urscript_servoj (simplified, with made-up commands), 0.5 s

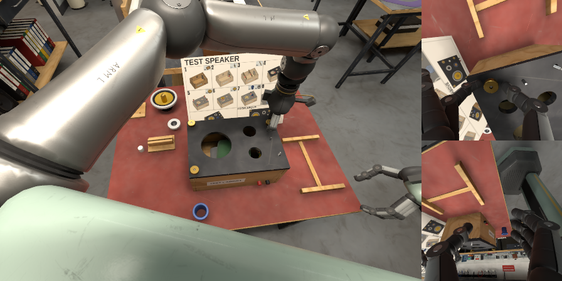R joints 111 92 -119 113 -73 30 -73, 363 -371 963, -6 57 -82, -99 -11 -1, 70, tips 0 -45 145, 23 44 147, 0 43 147, -23 43 147. L joints 100 -11 -109 63 -76 18 162, 554 -99 963, 0 1 -100, -100 3 0, 34, tips 0 27 144, 23 -103 129, 0 -25 146, -23 -101 131. Torso joints 760. Base. Camera 122 12 1472, 52 12 -85, 23 -97 0
right: servoj([1.9397, 1.5982, -2.0691, 1.9709, -1.2796, 0.5228, -1.2733])
right: rq_move(113)
right: set_thumb([0.000, -0.045, 0.145])
right: set_index([0.023, 0.044, 0.147])
right: set_middle([0.000, 0.043, 0.147])
right: set_ring([-0.023, 0.043, 0.147])
left: servoj([1.7526, -0.1833, -1.8976, 1.1018, -1.3309, 0.3120, 2.8346])
left: rq_move(186)
left: set_thumb([0.000, 0.027, 0.144])
left: set_index([0.023, -0.103, 0.129])
left: set_middle([0.000, -0.025, 0.146])
left: set_ring([-0.023, -0.101, 0.131])
set_torso([0.760])
set_base([0.000, 0.000, 0.0000])

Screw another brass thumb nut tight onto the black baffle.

right: rq_move(112)
right: set_index([0.023, 0.043, 0.147])
right: set_ring([-0.023, 0.044, 0.147])
left: servoj([1.7523, -0.1841, -1.8984, 1.1007, -1.3304, 0.3128, 2.8324])
left: rq_move(235)
left: set_thumb([0.000, 0.019, 0.144])
left: set_index([0.023, -0.102, 0.130])
left: set_middle([0.000, -0.015, 0.145])
left: set_ring([-0.023, -0.102, 0.129])
set_base([0.000, 0.000, -0.0002])
